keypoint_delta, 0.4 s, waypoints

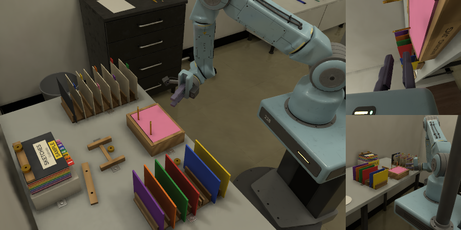R 34 651 779, -54 16 -83, 4 99 16, 19. Base. Camera 1507, 3 67 74, 100 -5 0

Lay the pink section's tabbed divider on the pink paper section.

R424450519601534466581529479 B500500500
